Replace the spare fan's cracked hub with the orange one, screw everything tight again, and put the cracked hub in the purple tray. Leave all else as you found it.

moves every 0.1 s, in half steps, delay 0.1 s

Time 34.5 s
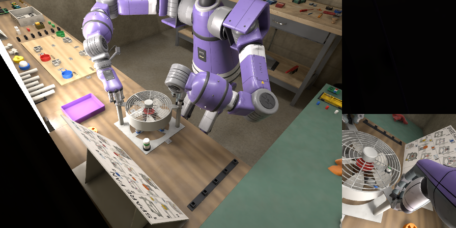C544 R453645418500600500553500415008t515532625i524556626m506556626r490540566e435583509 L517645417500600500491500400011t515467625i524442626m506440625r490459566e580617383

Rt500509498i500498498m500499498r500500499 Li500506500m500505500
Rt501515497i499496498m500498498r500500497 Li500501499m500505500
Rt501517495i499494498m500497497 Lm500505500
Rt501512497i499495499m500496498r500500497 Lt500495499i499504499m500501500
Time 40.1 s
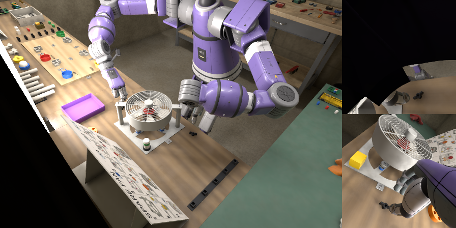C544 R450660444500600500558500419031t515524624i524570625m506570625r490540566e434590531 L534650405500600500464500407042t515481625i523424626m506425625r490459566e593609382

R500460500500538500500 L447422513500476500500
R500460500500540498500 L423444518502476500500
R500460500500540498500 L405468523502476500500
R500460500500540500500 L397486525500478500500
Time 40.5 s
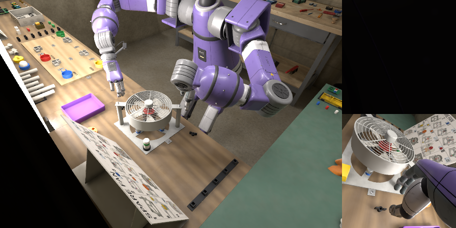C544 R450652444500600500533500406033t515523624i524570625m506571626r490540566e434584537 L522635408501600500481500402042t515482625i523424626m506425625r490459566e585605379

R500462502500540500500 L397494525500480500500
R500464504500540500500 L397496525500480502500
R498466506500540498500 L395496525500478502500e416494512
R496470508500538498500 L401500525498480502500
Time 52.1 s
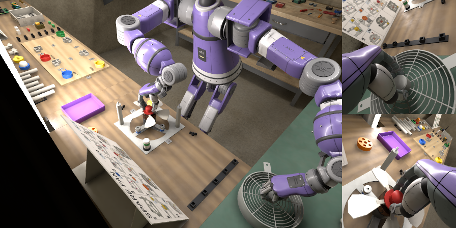C544 R484653418500600500412500547026t515525624i524566625m506565626r490540566e463591463 L591664328500600500599500489028t516475624i524432625m506432625r490457555e620590389

Ri500496500
Rt500509498i499496499m500494498
Rt503529490i498487495m499485493r500501498 Lt501481495
Rt505543480i496479491m499477488r500500497
Rt504536485i497482493m499481491
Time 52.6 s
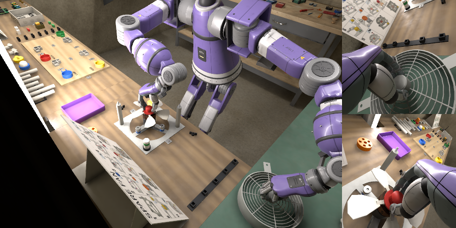C544 R484653418500600500412500547022t515526624i524563625m506563625r490540565e463591463 L591664328500600500599500489028t516475624i524432625m506432625r490457555e620590389

Rt503535486r500500497
Rt504539482i497480492m496479490r500500497
hold
Rt504534485i498483493m499481491r500500497
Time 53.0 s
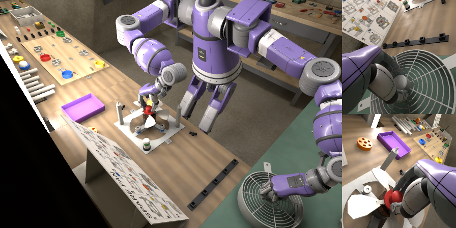C544 R484653418500600500412500548021t515527624i523563625m506563625r490540561e463591463 L591664328500600500599500489028t515475624i524432625m506432625r490457555e620590389

R500498502500492500500t505539482i498480492m501480490 L500502502t501486496i498509498m500506498
R502498500498454500500t506543478i497478490m501478488r500501497e484470509 Lt500495499i499503499m500502499
R500498498498414500500t503537483i496481492m500481490e471444519 Lt500501500i500499500m500499500
R500498496498390500500t501538482i496480492m499480490r500501498 Lt500501500
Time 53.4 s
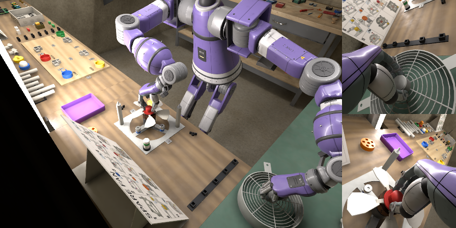C544 R484653418500600500404500528020t520528624i523564625m505562625r490541558e460585465 L591664328500600500599500489030t515476624i524432625m506431625r490457555e620590389

R500498496498386500500t496537482i498479492m501482490r500501499 Lt500502500i500498500m500498500
R500498492498382500500t491533486i499481493m501486492r500501499 Lt500502500i500497500m500498500
R502498492498384500500t486526490i500484495m502490495r500501499 L502498498t500503500i500496500m500496500
R504498494498382500500t487522492i500488496m500490495r500501499e444468579 L502478498t501503500m500498500
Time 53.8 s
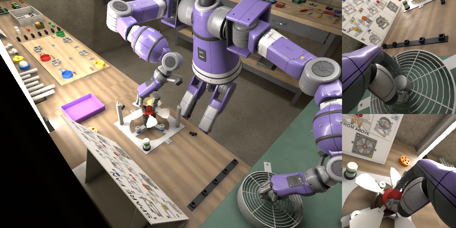C544 R484653418500600501408500460020t524528623i523565625m506561625r490542556e453580473 L591664328500600500599500489034t515478624i524429625m506429625r490457555e620590389

R502498498498384500500t494518495i499491498m499490496 L500450498r500501502
R500498502500386500500t500514496i499494498m500491496e458468580 L500426500496506502500t500501500r500502506
R498498502500388498500t502512497m500491497 L498416504494514504500m500499500r500502507
R498498502500398498500t502511498i499495499m500491497e488450543 L491422510492522504500r500502507
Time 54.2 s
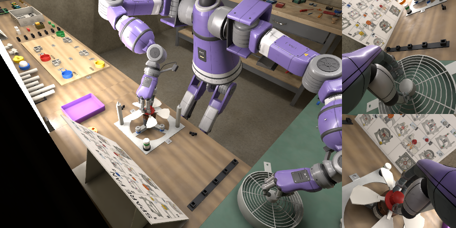C544 R485653417499600501468500405021t511527623i524563625m506564626r490543556e443574488 L591655328499600499599501487039t516481624i524426625m506427625r490458557e623587390

R500500504500406498500t502515496i498492498m499489496e514424505 L481434519492526506500t500499500r500501505
R504500504500422498500t503526491i498487496m499483493r500500501 L479450521492524506500
R502500502498450498500t504528489i497485494m499481491e558410453 L485474517496514504500r500500502e508496506
R496498496496472500500t504529490i497484495m500480492e527462479 L487490513498508502500e506500506
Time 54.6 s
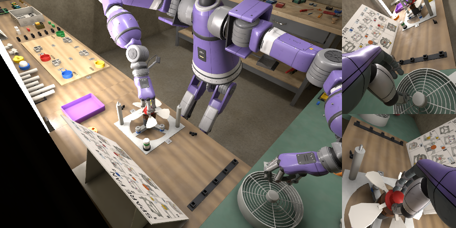C544 R485653418500600501538501408021t511528624i524563625m506564626r490543556e448556488 L588640331494600493595503470039t515480624i524426625m506426625r490460565e627584393

R496498498498478502500t505527490i497486495m500481492e481528515 L487494513498506502500
R496498500500478500500t504527491i498487496m500484493r500500499 L487494513498506502500
R498498502502478500500t503522493i499490496m499487494 L485494511498508502500
R498498502500478500500t501515496i499493498m500490496 L487496511498508502500
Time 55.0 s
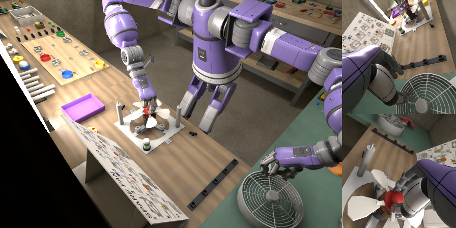C544 R485653418500600500553500415021t514527624i524563625m506563626r490543556e443564492 L585638333493599492594504465039t515480624i524426625m506426625r490460566e629584394

R498498500500478500500t500510498i499495499m500492497 L489494513498506502500
R498498502500476500500t500508498i499496499m500493497e481558519 L489494513496506502500
R498500502500476500500t500506499i499497499m500494498 L487494513496508502500
R498500500500464500500t500505499r500500502e490570508 L475496521496512502500
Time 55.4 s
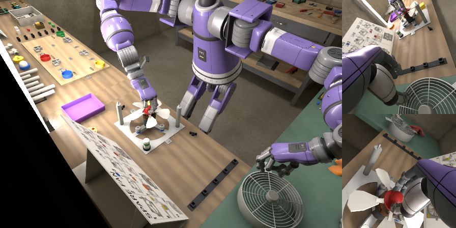C544 R485653418500600500567500425022t514527624i524564626m506564626r490543555e439575495 L582637336491599491592504460039t515480624i524426625m506426625r490460566e630583396

R498500502500434502500t500506498i499494498m500492497 L454494540494520504500
R496500504500408500500t500512497i499492498m500491496 L435494559490526506500
R496500502500392500500t500514496i498490497m500489495 L423494568488530509500
R496500502500386500500t501521494i497487496m500485494r500500499e546530418 L421494572489532511500
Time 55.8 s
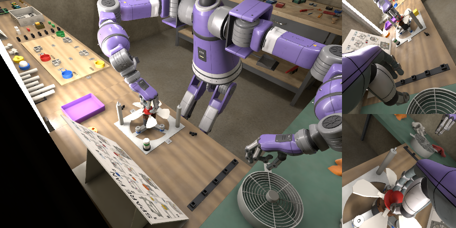C544 R485653418500600500591500458022t515527624i525564626m506564626r490543557e440587493 L574636343487598488586505449039t515480624i524426625m506426625r490460566e632583397

R498500502500386502500t501522493i497486495m499484493 L421494572491534510500
R496500502500384502500 L419492572490534508500
R496500502500386502500t502521494i498487496e572496414 L421492570488532509500
R496500500500384502500t502520494i498488496m500486493 L419494572488534509500
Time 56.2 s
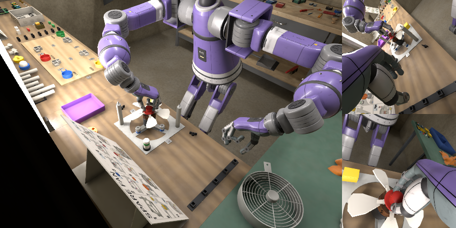C544 R484653418501600499588499547021t514528624i524563625m505564626r490543556e455592471 L555635360476596483569504428039t515480624i524426625m506426625r490460566e632582397

R496500500500388504500t503519495i498489497m501486494 L423494568488532509500
R496500500500402502500t502512497i499493498m501491497 L423494568490530508500
R498500500500444502500t500503500i500499500m500498500 L429494564490530508500
R500502500t499500500i500501500m499501500 L440496551492524506500
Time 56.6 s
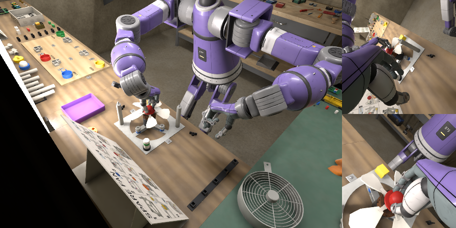C544 R484653418501600500539500592021t514527624i524563625m506564626r490543556e464591462 L540633372468593482553502415039t515480624i524426625m506426625r490460566e628583394

R500502500500502502500t500499500i500502500m499502500 L465498530496514504500
R500502498500520500500t500499500i500502500m499502500
R500500498500560500500t500498500i500503500m500502500
R500500500500596500500t501496500i500505500m500506500r500499502
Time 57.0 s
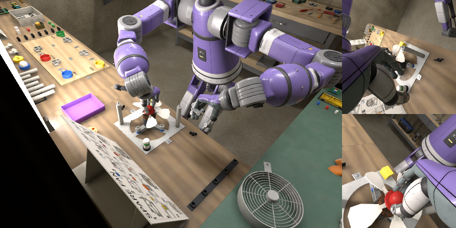C544 R484653418500600500541500591026t513525625i524566626m505566626r490543556e463592463 L532633379463591483543500410039t515480624i524426625m506426625r490460566e625584391

R498500500500614500500t501498500i499505500m501506499r500499505
R498500500500616498500i500503500r500497506e426510578
R500500500500616498500t501501500i500501500m501502499r500498506
R502498500500616498500m501499500r500499505e431498596
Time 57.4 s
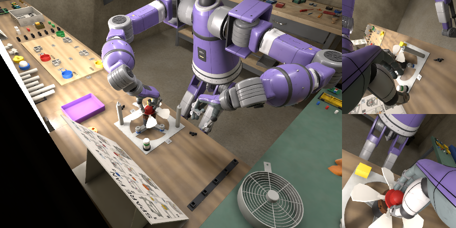C544 R484653418499600500590501544034t514522625i524571626m506572626r490541561e453594474 L532633379463591483543500410039t515480624i524426625m506426625r490460566e625584391

R500498500500616500500
R500498500498612498500e450478591
R502498500498598498500r500500501e465460568
R502498500498590498500
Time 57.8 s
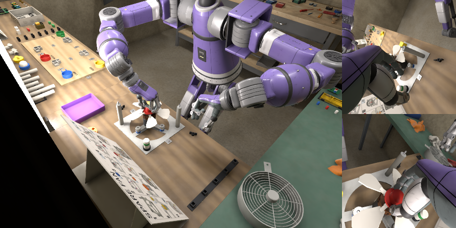C544 R484653418499600501593501464033t515523625i524571626m507571626r490540565e441592492 L532633379463591483543500410039t515480624i524426625m506426625r490460566e625584391

R502500500500580500500e487440529
R502498502500572498500e497434512
R502498502500564498500
R502500502500562498500 L500500500
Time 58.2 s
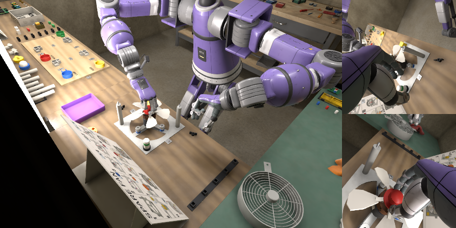C544 R484653418499600501557501418033t515523625i524571626m507571626r490540566e438580498 L532633379463591483543500410039t515480624i524426625m506426625r490460566e625584391

R502502502500570498500
R500500500500580500500
R500500498500588500500e507538478
R500498496500600500500
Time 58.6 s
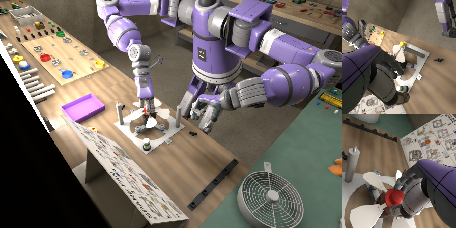C544 R484653418500600501511501401033t515523625i524571626m507571626r490540566e438581499 L532633379463591483543500410039t515480624i524426625m506426625r490460566e625584391

R500498496500610500500e531534432
R500500498500614500500
R500502498500616502500t500504500i500495500m500496500e554532409
R502502500502616502500t500505500i500494500m500494500
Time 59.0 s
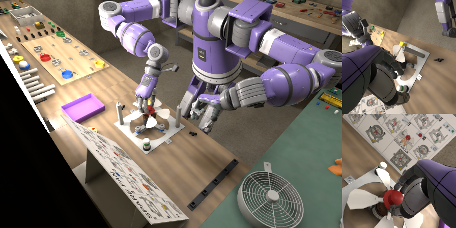C544 R484653418501600500440501420033t515523625i524571626m507571626r490540566e443588487 L532633379463591483543500410039t515480624i524426625m506426625r490460566e625584391

R502500500502616500500t500505500i500494500e566504415
R502502502504616500500t501502500i500498500e568466419
R500500500504606502500t502517495i499492497m499493497r500500499e565452431
R502500500502566502500t505536485i497483493m499484492r500500497
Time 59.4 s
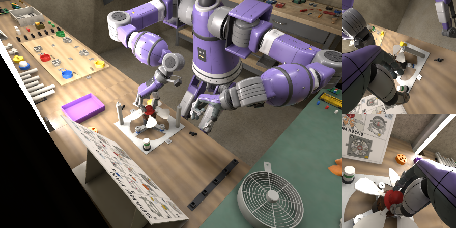C544 R484653418501600499401501489025t514525625i524565626m507566626r490540566e455589470 L532633379463591482543500410039t515480624i524426625m506426625r490460566e625584391

R500500500500524500500t508549473i496475489m499477488e510518494
Rt508545476i496477490m499479489r500500497e496536506
R498498500500496500500t508543478i496477491r500500497
R498498498500484500500t508538482i495481493m494481491
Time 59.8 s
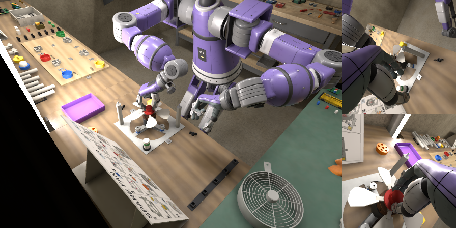C544 R484653418500600500402500519020t512529624i526563625m511565625r490540563e460590466 L532633379463591483543500410039t515480624i524426625m506426625r490460566e625584391

R498498500500448500500t508531488i496485495m497485494r500500497
R498498500500412500500t507523492i495489497m499489496r500501497
R498498500498390500500t506516496i497492498m499493498e447458555
R498498498498384500500t503512497i498493498m500495498r500501497
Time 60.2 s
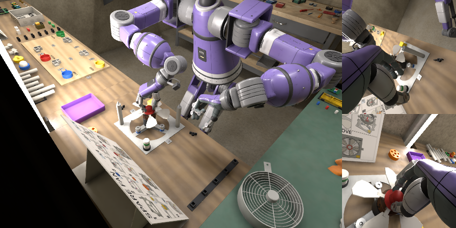C544 R484653418500600500401500485021t515528624i525564625m506564625r490540559e455588470 L533633379463591483543500410039t515480624i524426625m506426625r490460566e625584391

R500498498500382500500t500509497i499495498m500497499e440460579
R500498498500384500500t499508498i499496499m500499500r500501498
R502498500498380500500t499511497i499494498m500498499r500502499e454468584
R502498502498382500500t500519495i499490498m500494498r500501501
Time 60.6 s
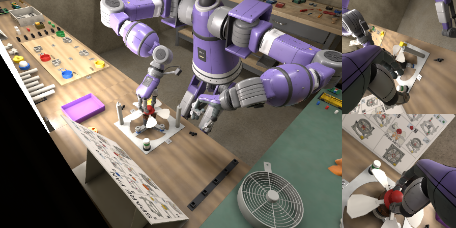C544 R484653418500600501443501418023t516527624i524565625m506564625r490542556e444581485 L532633379463591483543500410039t515480624i524426625m506426625r490460566e625584391

R502498502498394500500t501530489i498485495m500489495e482456549
R502500502500404498500t502533486i497482493m500485493
R502498502500420498500t502531488i497482494m500485494r500500499
R502498502500440498500t502529489m500486494
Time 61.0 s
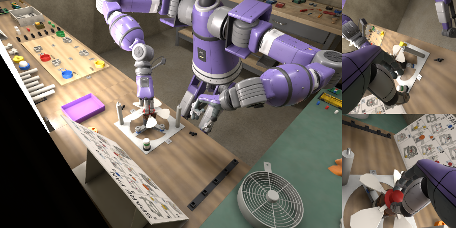C544 R484653418500600501523501403021t515529624i524565625m506565625r490543557e441568495 L532633379463591483543500410039t515480624i524426625m506426625r490460566e625585391

R500498500498454500500t502527490i498484495
R500498498498460500500t502524492i498486496m500488496e498508500
R500498498498460500500t502520494i498489497m500491497
R500498500500458500500t501516496i498491498m500493498e475580523
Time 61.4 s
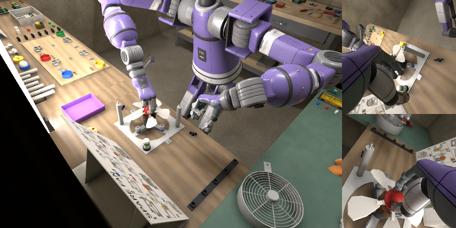C544 R484653418500600500551500414021t514528624i524564626m506564625r490543556e442565493 L533633379463591483543500410039t515480624i524426625m506426625r490460566e625584391

R500498500500444502500t500512497i499493498m500495498e481602517
R498498502500424500500t499509498i499494498m500496498e494614500
R498500502500408500500t499507498i499495498m500497498
R498500502500396500500t499506499m500497499r500500501
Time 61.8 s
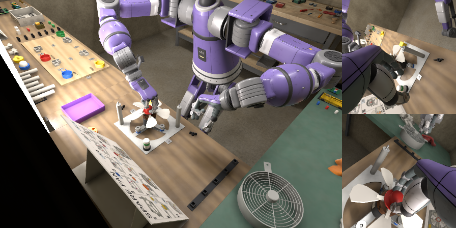C544 R485653418500600500581500441022t515528625i524565626m506565626r490543556e439585496 L532633379463591483543500410039t515480624i524426625m506426625r490460566e625584391

R498500502500388500500t500508498i499493498m500495498
R498500502500382500500t500514496i498490497m500492497e557514407
R498500502498384502500t501521493i498487496m500489495
R498500502498384502500t502522493i498486496m500488496e570492412
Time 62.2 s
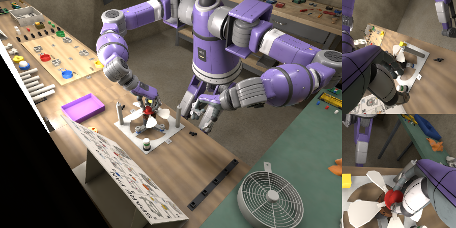C544 R484653418501600500597499525022t514528624i524565626m506565625r490543557e450593476 L532633379463591483543500410039t515480624i524426625m506426625r490460566e625584391

R498500502500382502500t502523492m500488495r500500499
R498500502500384502500
R496500502500396502500t503522493i497488496e556486451
R496500502500440502500t503520494i498490497m500490497
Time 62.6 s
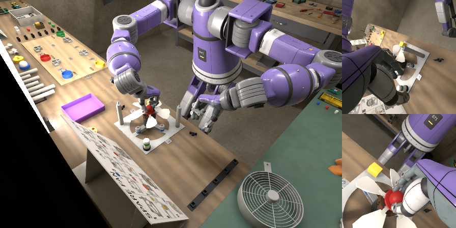C544 R484653418501600500546500589021t513528624i525563625m506565625r490543556e464591462 L533633379463591483543500410039t515480624i524426625m506426625r490460566e625584391

R496500502500480502500t503519495m500491497
Rt503518495i498491497m500492497
Rt503516496i498492498m500493498
Rt503514497i498494498m500494498
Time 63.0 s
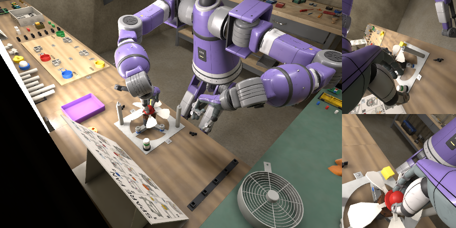C544 R484653418500600500530500595021t512527624i524563625m506565625r490543556e465590461 L533633379463591483543500410039t515480624i524426625m506426625r490460566e625584391

Rt503512497i499494498m500495498
R498500500500504500500t501506499i500497499m500497499
R500500500500506500500t500500499i501500500m500500499
R500500500500506500500t500499500i500501500m500501500
R500500500500508500500t500498500i499502500m500502500
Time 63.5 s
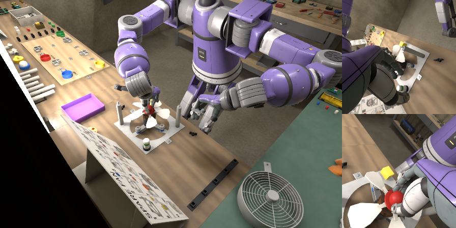C544 R484652418500600500532500595025t512526624i524565626m506566625r490543556e465590461 L532633379463591483543500410039t515480624i524426625m506426625r490460566e625584391

R500500500500538500500t500498500i499502500m500502500
R500502500500580500500t500497500i500504500m500504500
R500502500500608498500t502497500i500505500r500499504e439510555
R498498500500614498500t502499500r500499505
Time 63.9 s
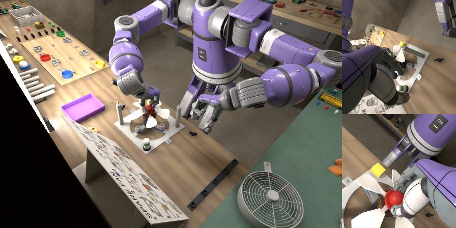C544 R484653418499600500565500576030t512523624i524567626m506569625r490543556e462592464 L533633379463591483543500410039t515480624i524426625m506426625r490460566e625584391

R500498500500614500500t502500500r500499505
R500500500500616500500r500499505e428500592
R500498500500616498500t501501500r500499505
R500498500498614498500i500499500e445480593
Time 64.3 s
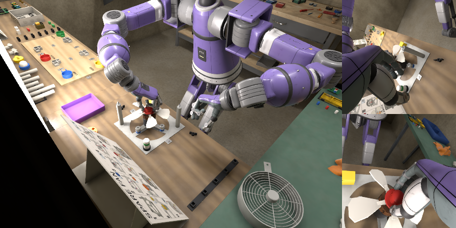C544 R484653418499600501600501503033t514523624i524571626m506571626r490541563e447593480 L532633379463591483543500410039t515480624i524426625m506426625r490460566e625584391

R500498500498606498500
R500498500498596498500r500500501e473446555
R502500500498586498500
R502498500498574498500
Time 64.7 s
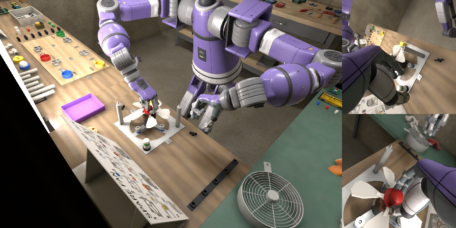C544 R484653418499600500571501430032t514523624i524570626m506571626r490540566e438582497 L532633379463591483543500410039t515480624i524426625m506426625r490460566e625584391

R504500502500566498500e498458508
R502500502502562498500e498486506
R502500502502566498500
R500498500500574500500
